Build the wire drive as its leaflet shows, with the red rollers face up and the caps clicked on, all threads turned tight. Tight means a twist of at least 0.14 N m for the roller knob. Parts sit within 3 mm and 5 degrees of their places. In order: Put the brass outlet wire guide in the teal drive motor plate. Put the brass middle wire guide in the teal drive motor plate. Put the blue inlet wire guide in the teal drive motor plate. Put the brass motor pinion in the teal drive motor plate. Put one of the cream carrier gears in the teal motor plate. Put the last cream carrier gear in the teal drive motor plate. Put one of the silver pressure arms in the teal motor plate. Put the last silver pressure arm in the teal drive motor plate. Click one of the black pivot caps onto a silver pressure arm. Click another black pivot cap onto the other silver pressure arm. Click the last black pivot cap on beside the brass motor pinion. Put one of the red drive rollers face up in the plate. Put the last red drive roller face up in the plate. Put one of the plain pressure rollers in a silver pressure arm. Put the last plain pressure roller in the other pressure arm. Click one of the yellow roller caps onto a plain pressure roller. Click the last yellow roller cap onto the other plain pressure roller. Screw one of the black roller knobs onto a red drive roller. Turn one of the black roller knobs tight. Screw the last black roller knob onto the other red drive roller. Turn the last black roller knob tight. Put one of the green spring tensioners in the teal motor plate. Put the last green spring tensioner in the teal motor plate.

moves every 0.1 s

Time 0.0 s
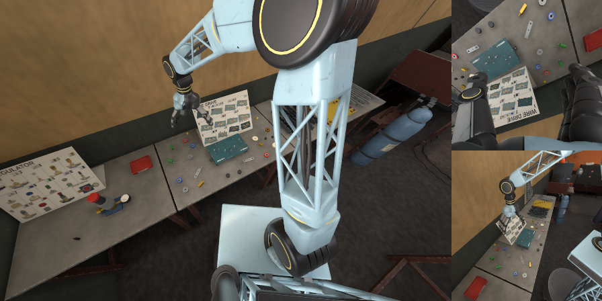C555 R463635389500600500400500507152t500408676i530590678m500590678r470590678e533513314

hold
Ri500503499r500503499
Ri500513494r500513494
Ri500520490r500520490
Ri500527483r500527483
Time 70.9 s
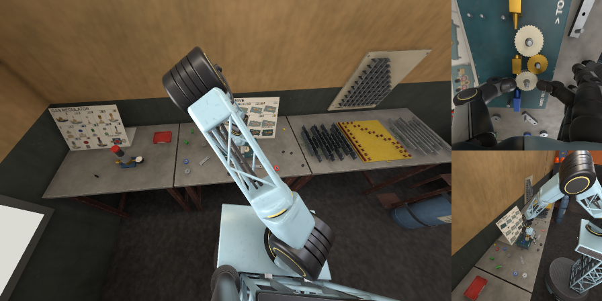C555 R522708396501600500510500401038t500468658i530598675m500529660r470602674e488549332

R502485498500497500500t500490507i500516490m500510507r500519487
R509478494500490500500t500490511i500515489m500507509r500514489
R518476488500481500500t500490515i500513490m500509514r500508493
R527481483500472500500t500490512i500510492m500507510r500505496
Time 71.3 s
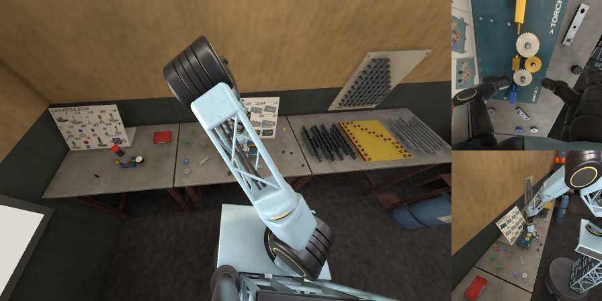C555 R526700394501600500525500403061t500456669i530619662m500541671r470621660e493541328

R533490478500466500500t500490507m500512507r500503497
R535498478499462500500t500490502m500513503
R534501478499462500500t500492500
R531504479499462500500
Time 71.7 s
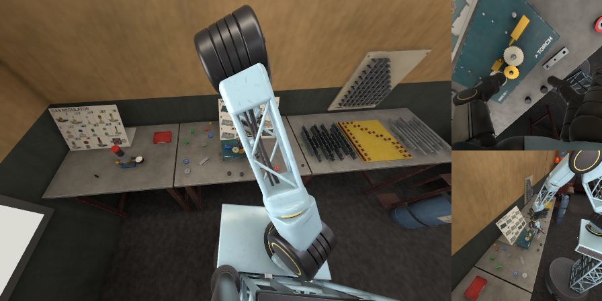C555 R539698385500600500571500429088t500444676i530624657m500555678r470620661e511531330

R530506479499463499500t500497499r500503497
R529510481499466499500t500498500m500501500r500503497
R526515483500470500500m500501500r500506495
R523519485500473500500
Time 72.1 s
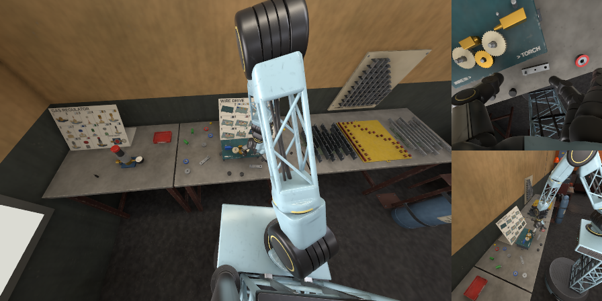C555 R551702377501600500596499472093t500440676i530624657m500557678r470619662e528528335

R517523489499478500500r500505496
R509525493499484500500r500503497
R504521497500491500500
R502514499
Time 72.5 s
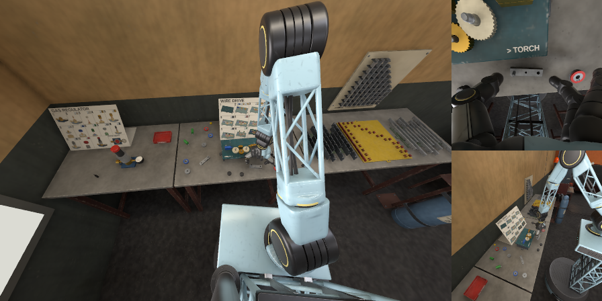C555 R556712374501600500600499497094t500440676i530624657m500557678r470624658e539532343

R501506499
R500502500
R500501500500500500500
hold
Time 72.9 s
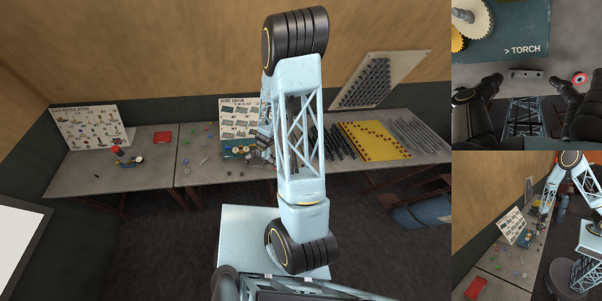C555 R556714374501600500600499497094t500440676i530624657m500557678r470625657e541533345

R500500500
hold
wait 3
R501500500
hold
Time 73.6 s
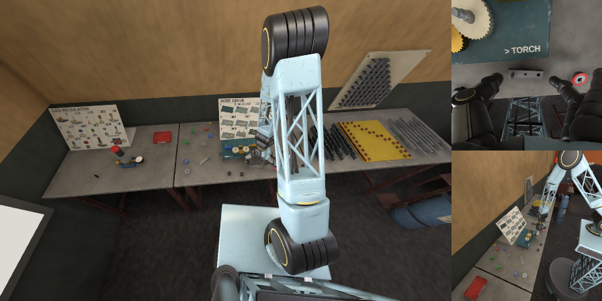C555 R556714374501600500600499497094t500440676i530624657m500557678r470625657e541533345

hold
hold
R500506500
R500513500
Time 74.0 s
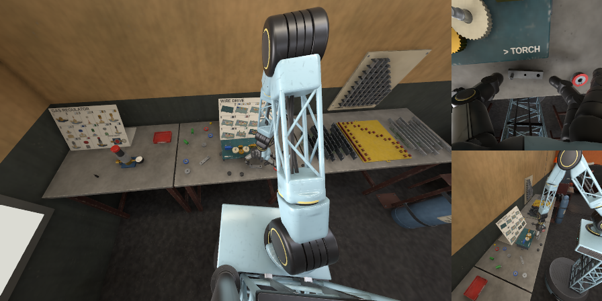C555 R557715374501600500600499497094t500440676i530624657m500557678r470625657e541534346

R500516500
R500514500
R500510500
R499507500
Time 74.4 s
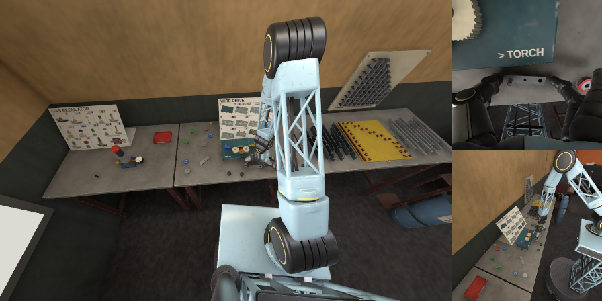C555 R556721374501600500600499497094t500440676i530624657m500557678r470625657e544539351

hold
R500501500
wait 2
Rt500503500m500496500
Rt500505500m500495500
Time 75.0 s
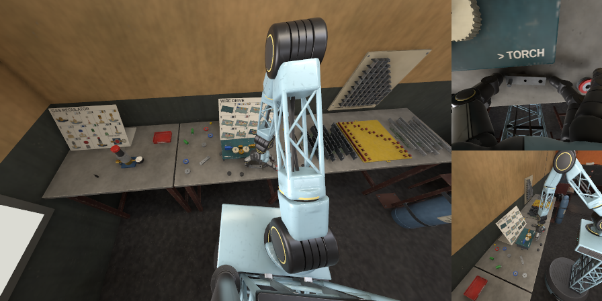C555 R556721374501600500600499497094t500440676i530624657m500557678r470625657e545539351

Rm500495500
Rm500495500
Rm500495500
Rt500503500m500495500
Rt500505500m500495500
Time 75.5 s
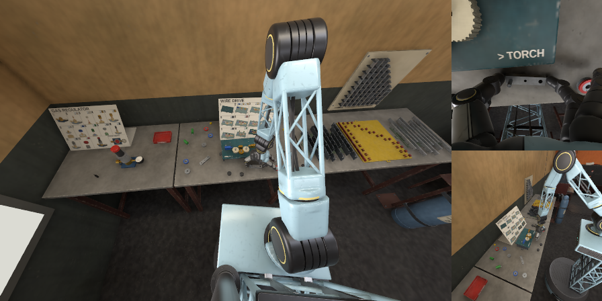C555 R556721374501600500600499497084t500443676i530624657m500550678r470625657e545539351

Rm500495499
Rt500505500m500495498
Rt500503500m500496500r500499501
Rt500509500i500495504m500488500r500494505
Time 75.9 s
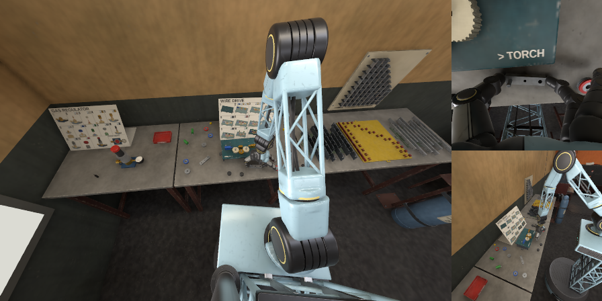C555 R556721374501600500600499497081t500444676i530624657m500549677r470624657e546539351

Rt500514499i500493506m500480498r500493506
R501497500t500515499i500492506m500479497r500492506
R500492500t500517499i500492506m500478497r500492506
R499481502i500492506r500492506
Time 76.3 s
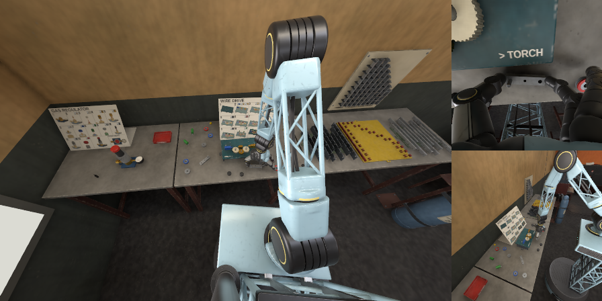C555 R556719374501600500600499497078t500446676i530614665m500547678r470614665e544538350

R499469505500499500500i500492505r500492505
R496461514500497500500i500492505m500477496r500492505
R492458528500495500500i500492505r500492505e475479472
R489461542499495500500i500492505r500492505e476488480
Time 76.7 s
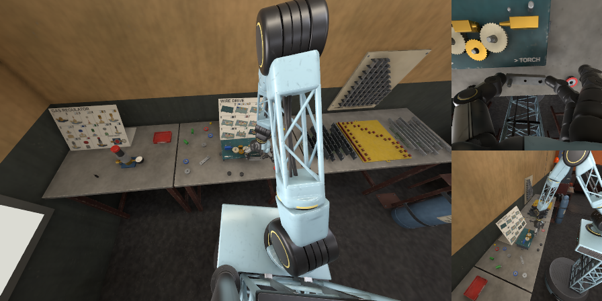C555 R554703382500600501600500502078t500446676i530605671m500548678r470605671e536529339

R487469550499494499500i500492504r500492505
R486479552500494499500i500493504r500493504
R486487550500495500500i500494503
R490496542500497500500
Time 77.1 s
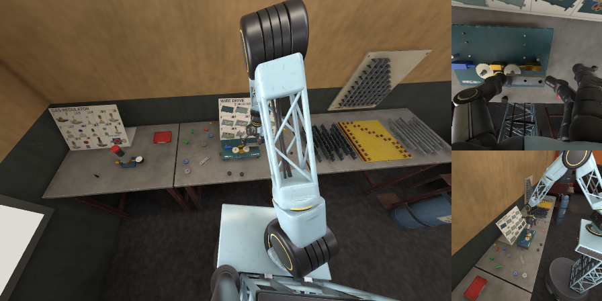C555 R549694403501600500600499509078t500446676i530596676m500548678r470597676e528530338

R493507531500498500500
R495513518
R498513507
R501508502
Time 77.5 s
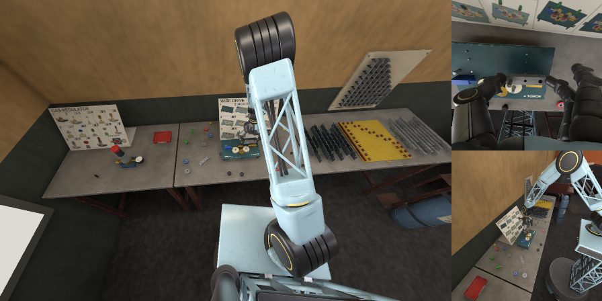C555 R547699410501600499599499511078t500446676i530595676m500548678r470597676e526536344

R500504499
hold
R500500500
hold
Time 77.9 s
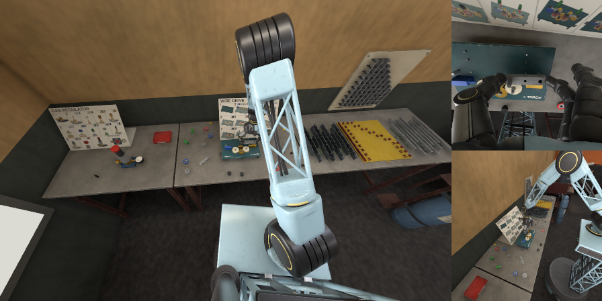C555 R547700410501600500599499510078t500446676i530595676m500548678r470597676e526537345

hold
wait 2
R500501499500499499500
R500503499499499498500
R500505499498500498500
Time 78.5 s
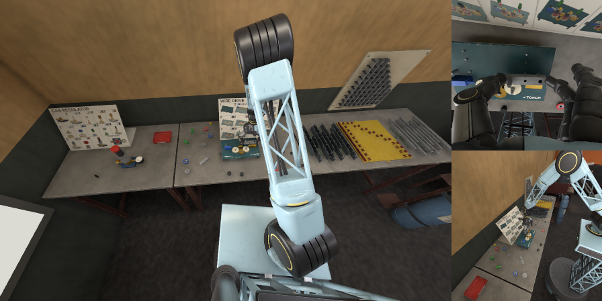C555 R547700409502600499599498511078t500446676i530595676m500548678r470597676e525538345

R501505500
R501506500500500499500
R501505500
R500505500
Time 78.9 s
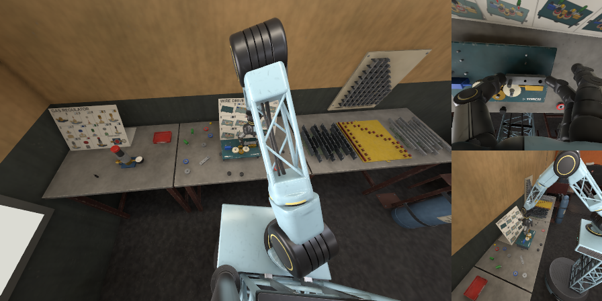C555 R547703409504600498599496511078t500446676i530595676m500548678r470597676e524540346

R500505500
R500506500
R500505500
R500505500
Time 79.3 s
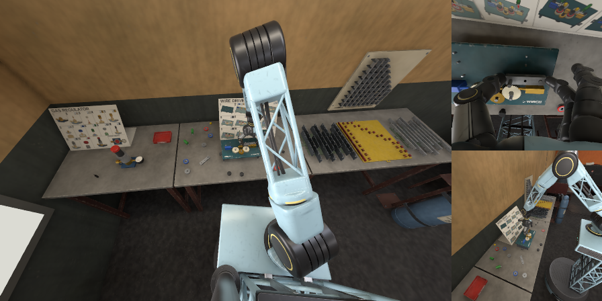C555 R547705409504600499599496511078t500446676i530595676m500548678r470597676e524541347

R501505500
R501505500
R500500500
hold
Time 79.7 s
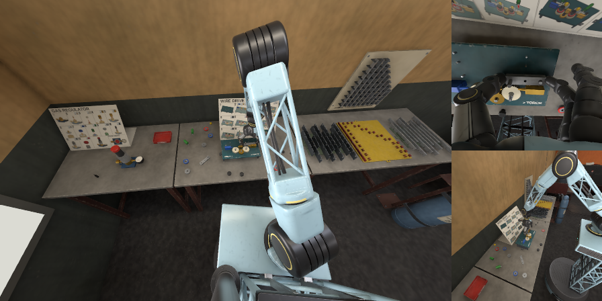C555 R547706410502600499599498511078t500446676i530595676m500548678r470597676e525541348

hold
hold
hold
hold
Rt500510499m500485498
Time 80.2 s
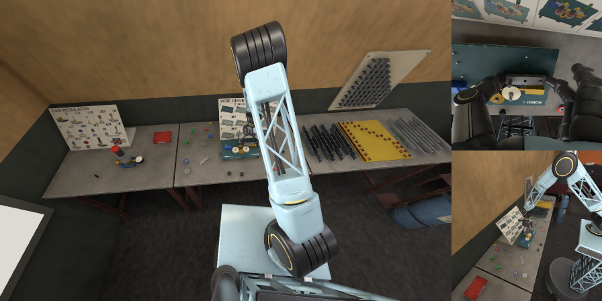C555 R547705410503600499599497511078t500446676i530595676m500548678r470597676e524541348

R500499500t500502500m500496500
Rt500499500m500501500
hold
Rt500499500
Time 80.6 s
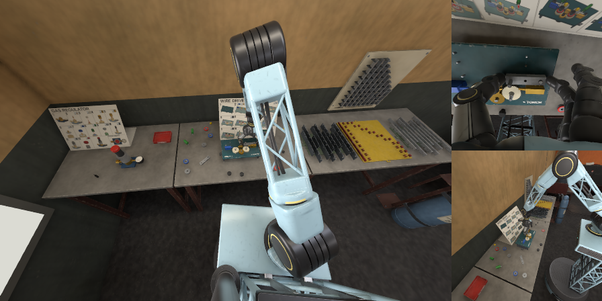C555 R547705409504600499599496511082t500445676i530595676m500550678r470597676e524541347

Rm500501500
R501499500t500497501m500502500
R501497499
R500492499t500494500i500510495m500504500r500509495
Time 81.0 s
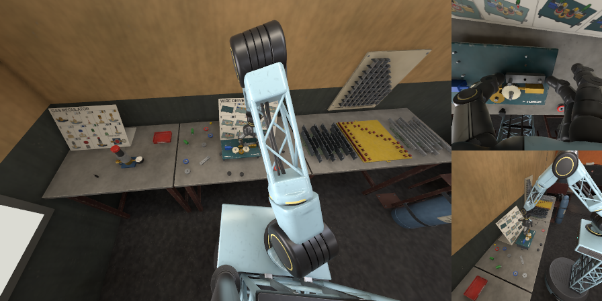C555 R547704409504600499599496511086t500442677i530595676m500551678r470597676e524541347

R498486499500499500500t500491500i500517491m500506500r500516491
R490482497500492501500t500491499i500519489m500509500r500516490
R481482494501483501500t500493499i500515490m500508500r500513491
R470488490501472501500i500510492m500505500r500510492
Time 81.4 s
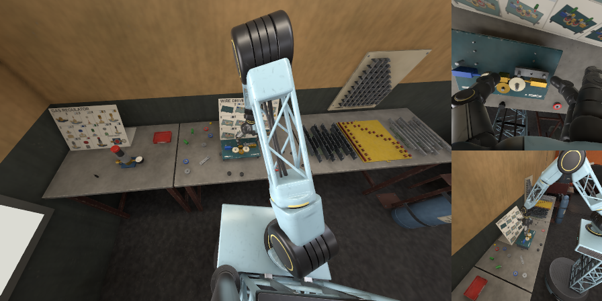C555 R543698408503600500597497523103t500434676i530615665m500560678r470614666e524535342

R463495488502464501500i500507494r500510492
R463500488503459501500t500501499i500505496r500507494
R466501488503456501500t500502500i500508493
R468501489503455500500t500502500i500505496r500502498
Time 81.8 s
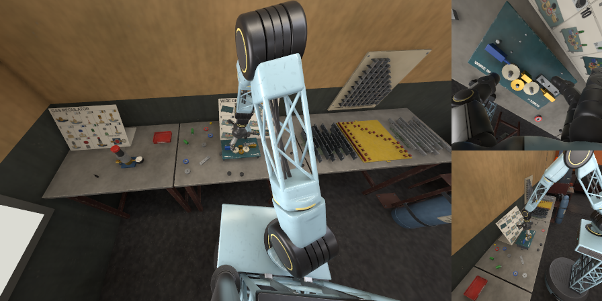C555 R526697403501600505562495578105t500433676i530623658m500561678r470623658e526531338

R469503490503455500500t500502500i500503497
R470503490504455500500t500503500
R472503490504455500500i500501499
R473502491505454500500
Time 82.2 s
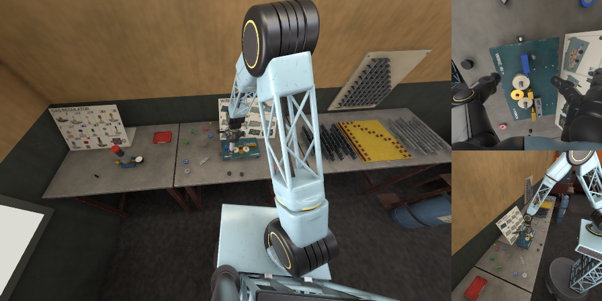C555 R514699399497599510500490599103t500435676i530625657m500561678r470624657e530529337

R473503491505454499500
R473503491505454499500
R473503491505454498500
R474503491506454498500
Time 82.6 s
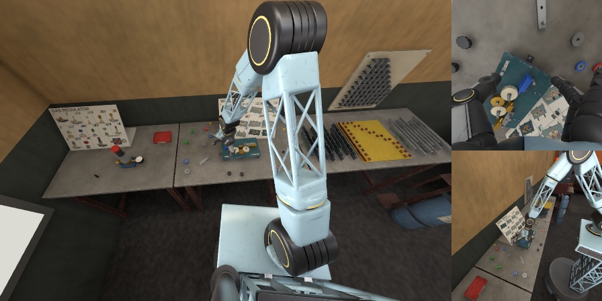C555 R502700395491599514437484576102t500436676i530625657m500561678r470624657e534529338

R473503491506455498500
R473503490506455497500
R472503491507455497500
R471504491507455497500
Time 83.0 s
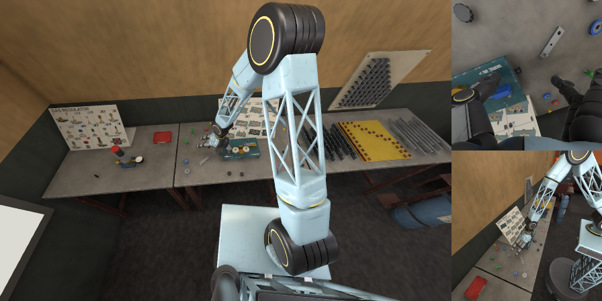C555 R491701391486598516403483519102t500436676i530625657m500561678r470624657e535530340

R470505491508456496500
R468506490508457496500
R467508489508458495500
R469511490507462496500
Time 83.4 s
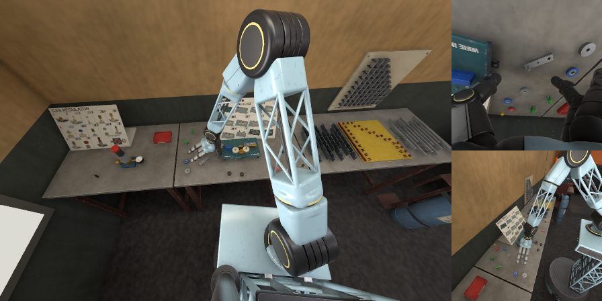C555 R477704387483597517411492456102t500436676i530625657m500561678r470624657e529533342

R471514490506467496500
R477517492505475497500
R483518495504482498500
R492516497502490499500
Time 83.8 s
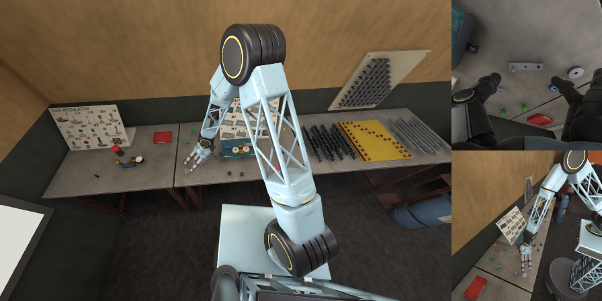C555 R468711384481597517431499428102t500436676i530625657m500561678r470624657e520538343

R498512500501496500500
R501507500
hold
hold
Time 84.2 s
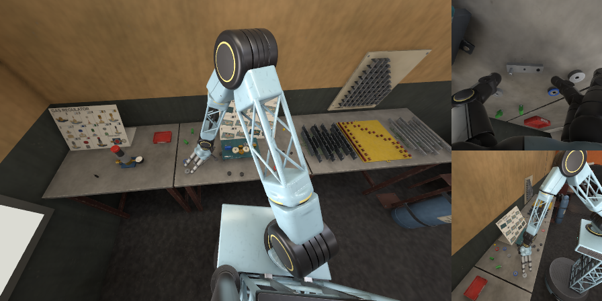C555 R468714384480597517432499427102t500436676i530625657m500561678r470624657e516541344

R501500500
R501500500
hold
hold
R501506501t500503500m500496500
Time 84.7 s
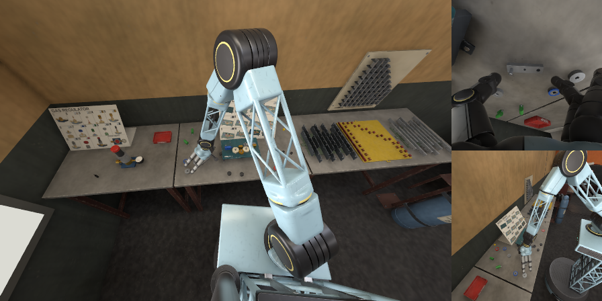C555 R468714384480597517432499427102t500436676i530625657m500561678r470624657e516541343

R502513502t500504500
R501516502t500501500m500497500
R500514501t500506500i500496503m500491500r500497503
R500510500t500501500i500499500m500499500r500501500
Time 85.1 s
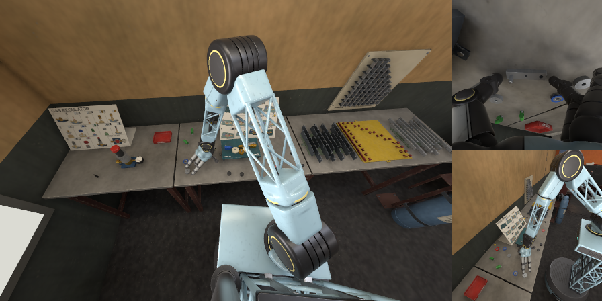C555 R468720385480597517432499427092t500440676i530623659m500554678r470624658e512545345

R500507500t500502500i500501500m500496500r500499500
Rm500504500r500501499
Rm500503500r500502498
Rm500504500r500505496
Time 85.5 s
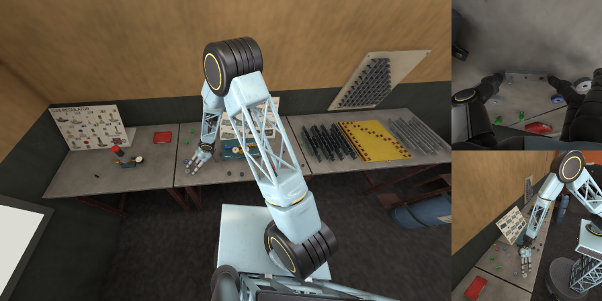C555 R468721385481597517432499427092t500440676i530624657m500555678r470622659e509545344

Rm500504500
Rt500502500m500498500r500502498
Rt500505500m500495500
hold
Rt500505500m500495500
Rm500495500
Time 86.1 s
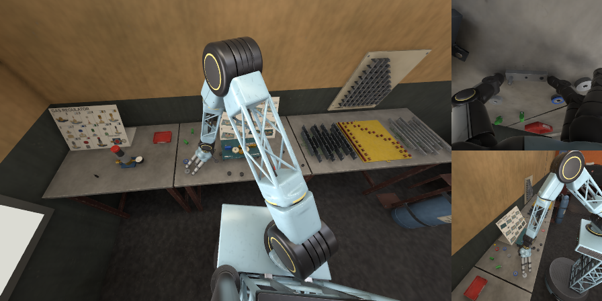C555 R468721385481597517432499427088t500442676i530624657m500554678r470625657e509545344

R501501500t500505500m500495500
Rt500505500m500495500
Rt500505500m500495499
Rt500505500m500495498
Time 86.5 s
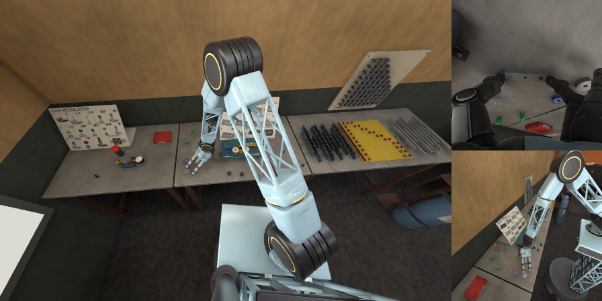C555 R468721385481597517432499427081t500444675i530624657m500549677r470625657e509545344

Rt500503500m500496500r500499501
Rt500509500i500495504m500489500r500495504
Rt500515500i500493506m500481499r500493506
R500500499t500516499i500492506m500479497r500493506
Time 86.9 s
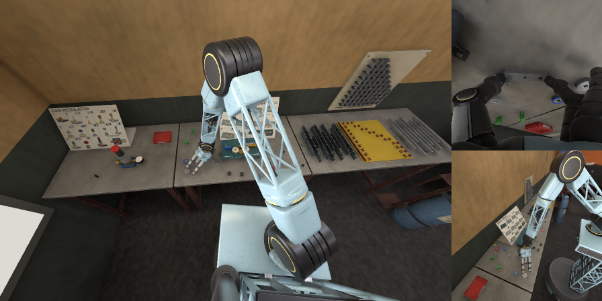C555 R468721385481597517432500427078t500446676i530619661m500547678r470620661e509545344

R500495499t500518499i500492506m500478497r500492506
R501487500i500492506r500492506
R503474501500504500500i500492505r500492506
R508464503500508500500t500516498i500492505m500476496r500492505
